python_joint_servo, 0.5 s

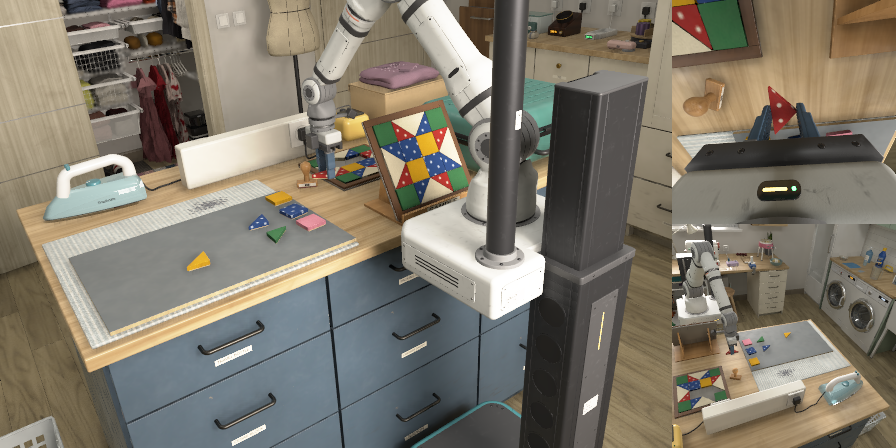R joints -15 33 108 0 39 106, 553 130 81, -1 0 -100, -100 3 1, 35. Torso joints 593. Base. Camera -754 918 683, 76 -47 -45, -55 -83 -8
arm.servo_j([-0.256, 0.579, 1.889, 0.006, 0.680, 1.852])
arm.gripper.move(0.035)
torso.move(0.593)
base.move(0.000, 0.000, 0.000)

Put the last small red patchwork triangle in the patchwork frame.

arm.servo_j([-0.035, 0.724, 1.606, 0.004, 0.815, 2.041])
arm.gripper.move(0.032)
